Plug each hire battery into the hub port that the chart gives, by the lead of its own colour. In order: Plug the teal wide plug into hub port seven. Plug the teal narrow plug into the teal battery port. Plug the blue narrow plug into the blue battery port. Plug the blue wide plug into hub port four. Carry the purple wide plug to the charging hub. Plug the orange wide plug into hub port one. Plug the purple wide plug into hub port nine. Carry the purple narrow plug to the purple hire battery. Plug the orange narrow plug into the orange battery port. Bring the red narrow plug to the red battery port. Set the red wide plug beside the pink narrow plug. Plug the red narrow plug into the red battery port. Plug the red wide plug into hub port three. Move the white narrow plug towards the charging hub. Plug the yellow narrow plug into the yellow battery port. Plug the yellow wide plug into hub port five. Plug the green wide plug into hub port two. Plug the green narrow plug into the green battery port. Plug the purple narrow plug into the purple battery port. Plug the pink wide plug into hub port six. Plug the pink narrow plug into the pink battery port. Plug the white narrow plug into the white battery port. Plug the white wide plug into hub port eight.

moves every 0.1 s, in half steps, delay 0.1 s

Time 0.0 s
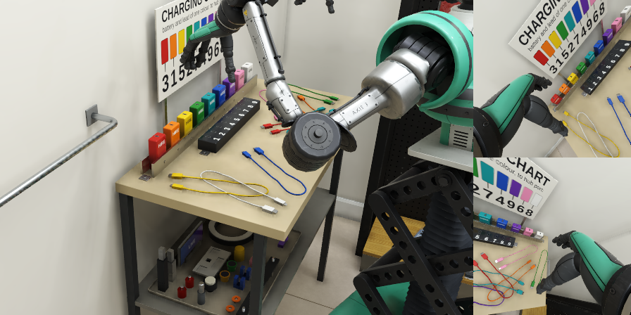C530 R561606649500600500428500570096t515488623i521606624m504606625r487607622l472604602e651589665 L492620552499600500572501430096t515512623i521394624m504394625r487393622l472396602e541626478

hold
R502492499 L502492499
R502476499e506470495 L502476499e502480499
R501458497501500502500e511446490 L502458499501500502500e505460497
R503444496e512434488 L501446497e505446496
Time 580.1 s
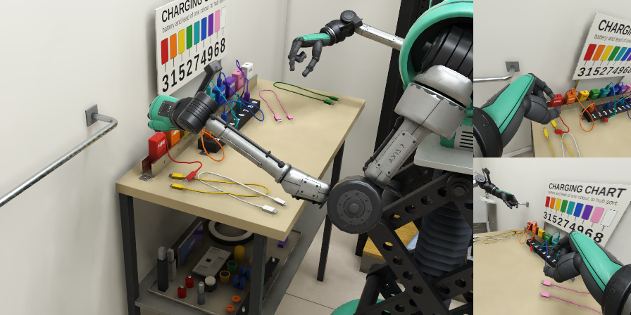C530 R553649633470579446410458490014t515526624i515567626m506543574r490540566l479539559e658633620 L476642530517567572591518462011t515472624i516434626m506457574r490460566l478461560e559642452

L586522451499512507500
L570520460501510506500
L549514472500508504500
L526508484
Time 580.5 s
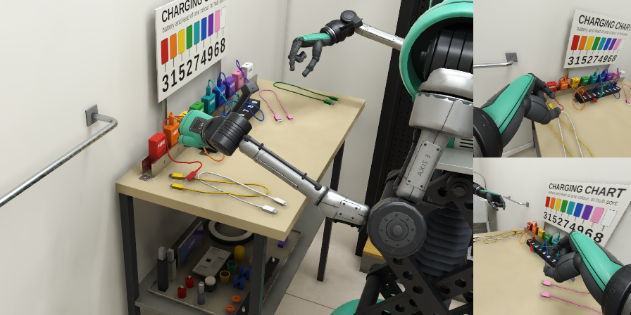C530 R553649633470579446410458490014t515526624i515567626m506543574r490540566l479539559e658633620 L492646520517569570587523456011t515472624i516434626m506457574r490460566l478461560e575645441

hold
hold
hold
hold
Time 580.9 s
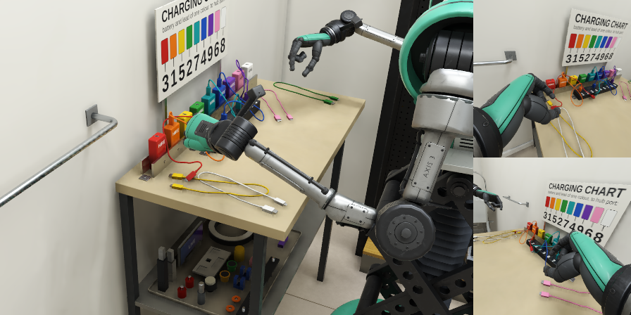C530 R553649633470579446410458490014t515526624i515567626m506543574r490540566l479539559e658633620 L494647519518569570586523455011t515472624i516434626m506457574r490460566l478461560e578645439

L495500504498500501500
L490502511493500503500
L487506519484502507500
L485510526476502510500
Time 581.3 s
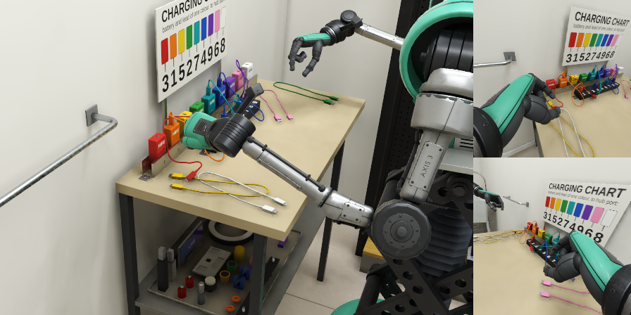C530 R553649633470579446410458490014t515526624i515567626m506543574r490540566l479539559e658633620 L492648521517572567586522454011t515472624i516434626m506457574r490460566l478461560e576645439

L484512529470504511500
L484514529466504513500
L486514528466504513500
L486514528466506513500
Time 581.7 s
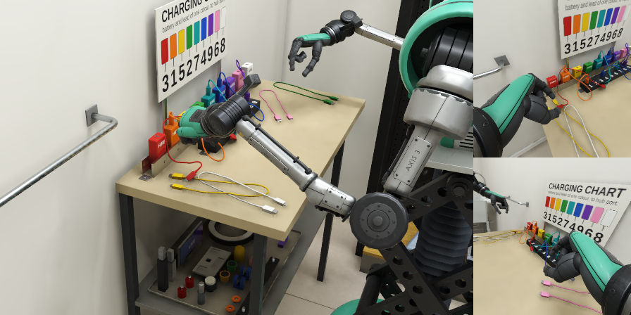C530 R553649633470579446410459490014t515526624i515567626m506543574r490540566l479539559e658633620 L489651526512586549583518447011t515472624i516434626m506457574r490460566l478461560e568642441

L486514528465506515500
L487514530466506517500
L489514529468506516500
L489516529468508516500
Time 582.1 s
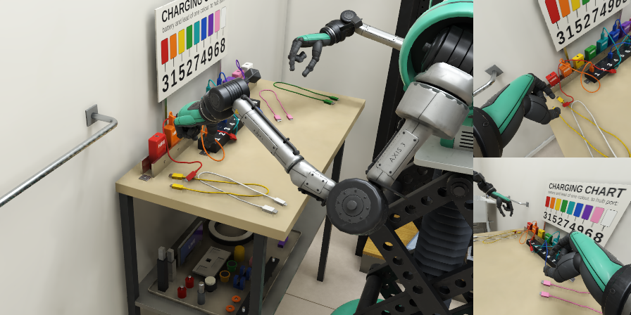C530 R553649633470579446410459490014t515526624i515567626m506543574r490540566l479539559e658633620 L486654531505596528579513440011t515472624i516434626m506457574r490460566l478461560e559640446

L489516529468508516500
L489516529469508518500
L489516529469510520500
L488516527469510520500
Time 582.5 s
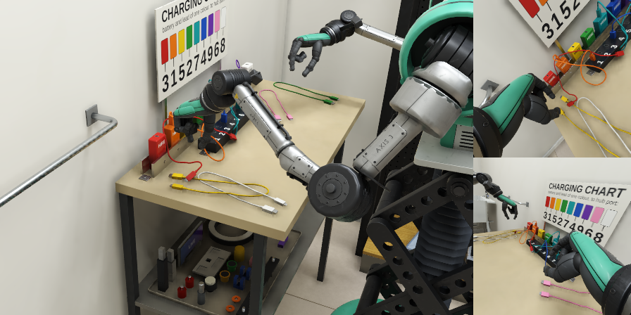C530 R553649633470579446410459490014t515526624i515567626m506543574r490540566l479539559e658633620 L483658537493600502573507432011t515472624i516434626m506457574r490460566l478461560e552637453

L488516527471510519500
L490518526473510518500
L493526523475508518500
L495534518480506513500
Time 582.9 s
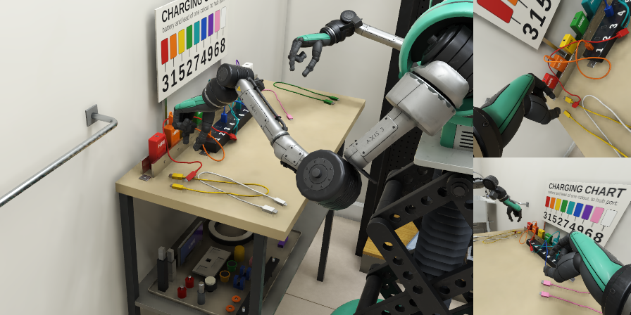C530 R553649633470579446410459490014t515526624i515567626m506543574r490540566l479539559e658633620 L480662541479596482568501426011t515472624i516434626m506457574r490460566l478461560e548635460

L498542510487506510500
L500542504492504506500
L500536500495502504500
L500524500497500503500
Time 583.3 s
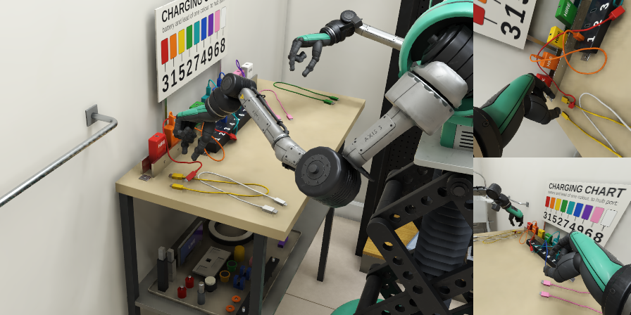C530 R553649633470579446410459490014t515526624i515567626m506543574r490540566l479539559e658633620 L479671543472593474565498424011t515472624i516434626m506457574r490460566l478461560e548636463

hold
hold
hold
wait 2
L502508499500504500500
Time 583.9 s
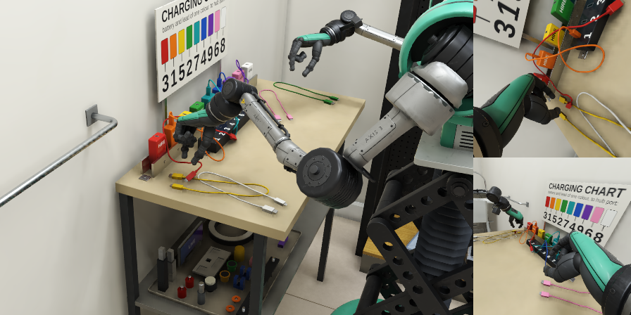C530 R553649633470579446410459490014t515526624i515567626m506543574r490540566l479539559e658633620 L479673543471592473565498424011t515472624i516434626m506457574r490460566l478461560e549637464

L503520497498506501500
L505532496498508501500
L505536496499510503500
L505534496499508503500
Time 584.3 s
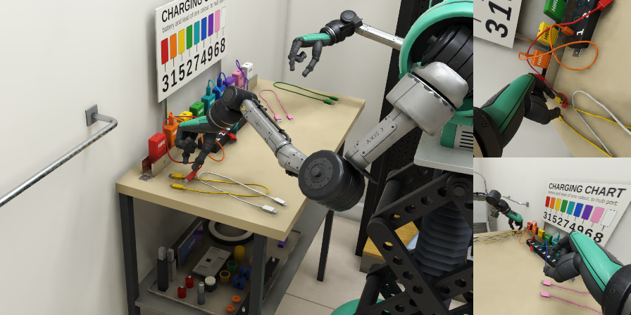C530 R553649633470579446410458490014t515526624i515567626m506543574r490540566l479539559e658633620 L479678543469591474562498421011t515472624i516434626m506457574r490460566l478461560e550637463

L503526497
L502518499500502500500
L500516500
L500512500
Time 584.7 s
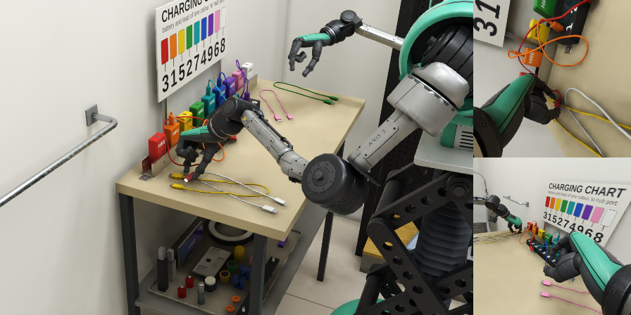C530 R553649633470579446410458490014t515526624i515567626m506543574r490540566l479539559e658633620 L480683542468591474559498419011t515472624i516434626m506457574r490460566l478461560e551638461

L500508500
hold
hold
hold
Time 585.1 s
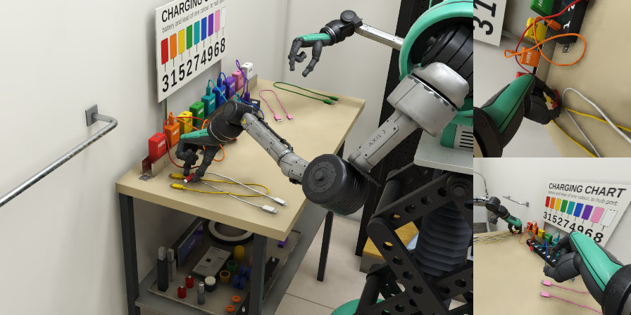C530 R553649633470579446410459490014t515526624i515567626m506543574r490540566l479539559e658633620 L480684542468591474559498419011t515472624i516434626m506457574r490460566l478461560e552639462

hold
Lt500495500i500506500
hold
Li500507499
Lt500496500i501507500
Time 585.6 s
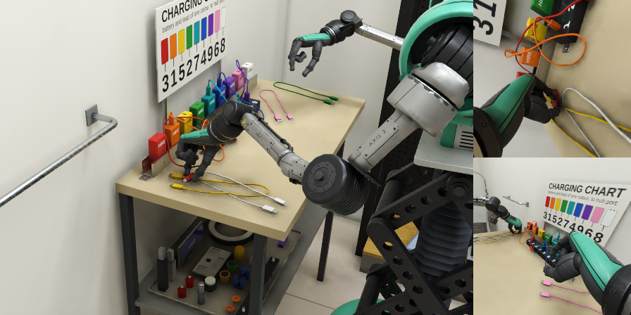C530 R553649633470579446410459490014t515526624i515567626m506543574r490540566l479539559e658633620 L480684542468591474559498419006t515469624i516438626m506457574r490460566l478461560e552639462

Lt500501500i501504500
Lt501492498i502509497m500500499r500500499l500499499
Lt502483494i503517492m500500497r500500497l501500497
Lt503476490i504522489l501499497
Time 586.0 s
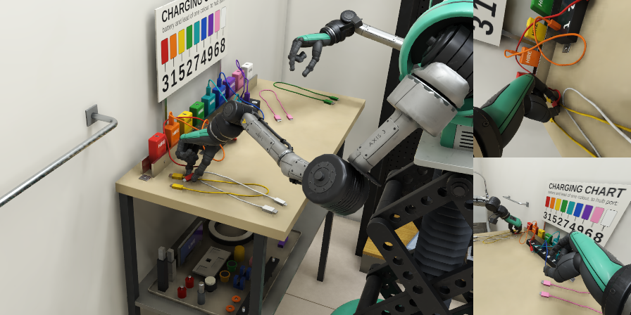C530 R553649633470579446410458490014t515526624i515567626m506543574r490540566l479539559e658633620 L480684542468591474559498419004t515468625i516443626m506457574r490460566l478461559e552639462

L500496500t502476491m500500497r500500497
L500488500t502476491i504522490m500500497r500500497l501500498
L500482500t503476491i505523490m500500497l500500498
L502480499t503475490i504523489m500500497r500500497l500500498
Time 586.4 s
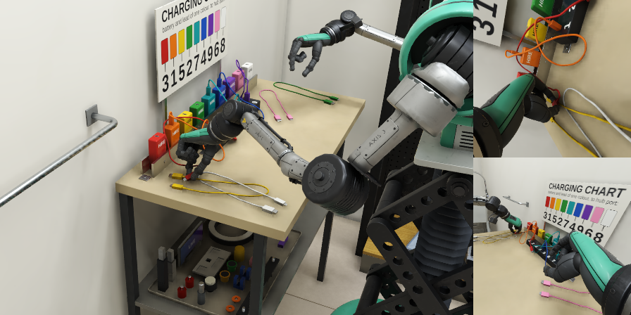C530 R553649633470579446410459490014t515526624i515567626m506543574r490540566l479539559e658633620 L480684542468591474559498419001t515466624i516444625m506456571r490460562l479460556e551639461

L500476500i505524489m500500497l500500498
L500470500t504475490i505524488m500500497r500499497l500499498
L500474500m500500497l500499498
L500486500m500500497l500499498
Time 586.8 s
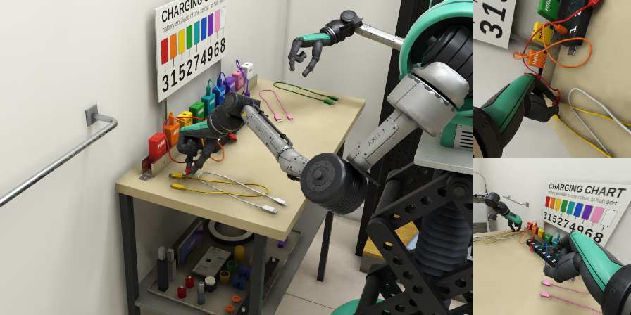C530 R553649633470579446410458490014t515526624i515567626m506543574r490540566l479539559e658633620 L480679542468591474559498419001t514466624i516443625m506456567r490460559l479460554e550638461

Lr499499499
hold
Lt503479491i504518491m500499498r500499499l500499499
Lr500499499
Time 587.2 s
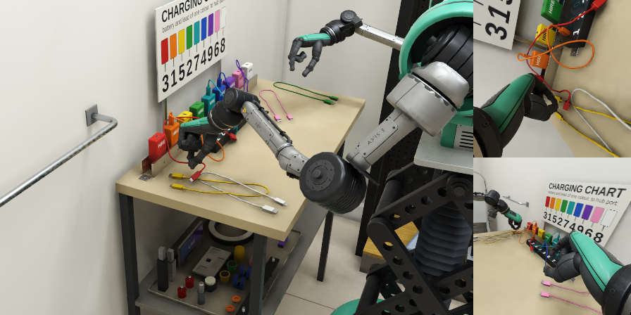C530 R553649633470579446410458490014t515526624i515567626m506543574r490540566l479539559e658633620 L480677542468591474559498419000t515460622i517451622m507456564r490459557l478459552e550637461

Lt500504502i499493503m500500511r500501509l501502508
Lt500500502i499496503
Lt500499502i499498503r500501508
Lt500497501i500503501
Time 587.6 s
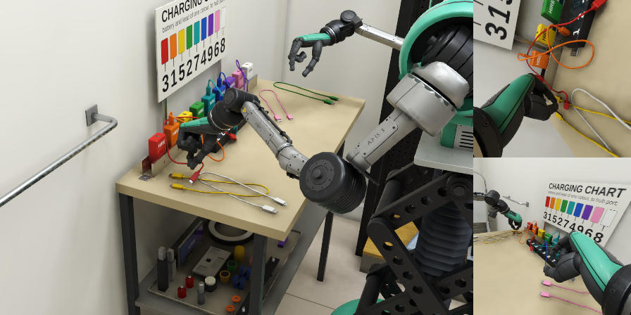C530 R553649633470579446410458490014t515526624i515567626m506543574r490540566l479539559e658633620 L480677542468591474559498419000t515461624i516446625m507457572r490460564l479461557e550637461

L500494500t500508500i499493499
L500486500t500514500i499487499
L500478500
L500476500
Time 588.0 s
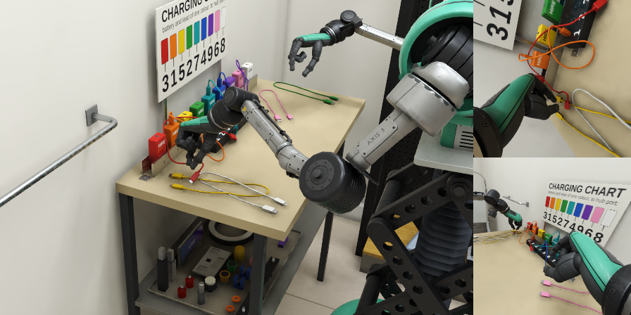C530 R553649633470579446410459490014t515526624i515567626m506543574r490540566l479539559e658633620 L480676542468591474559498419002t515466625i516441625m507456574r490460566l479461559e550637461

L499480498
hold
hold
hold
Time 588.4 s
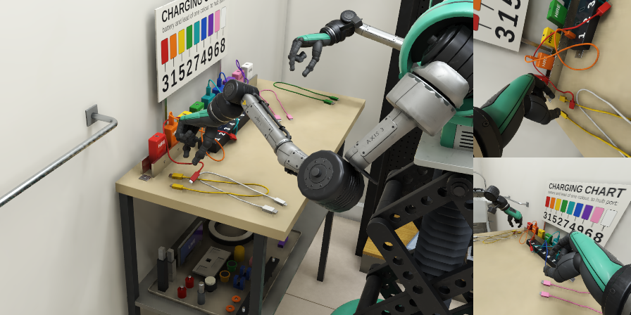C530 R553649633470579446410458490014t515526624i515567626m506543574r490540566l479539559e658633620 L480672542468591474559498419013t515473625i515434625m507456574r490460566l479461559e549636461

Li500499500
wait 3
L500498500503498501500t500498500i499502500
L502494499506494504500t500494499i500503500
L502492499510486509500t501487496i501511497m500501497r500500498l500500498
L504490498514480511500t500497499i500502499m500501500r500500499l500500501
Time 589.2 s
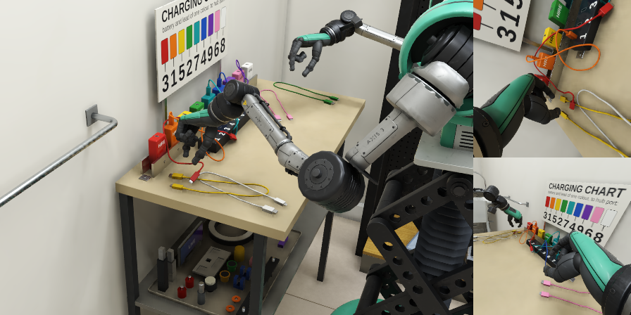C530 R553649633470579446410459490014t515526624i515567626m506543574r490540566l479539559e658633620 L480671542467591476561501421011t515472625i515434625m507456574r490460566l479461559e550637460

L505486498517478514500t500504501i500498501r500500501l500500501
L507484497518476516500i499495502r500500501
L508484499516474517500
L508484499517472519500
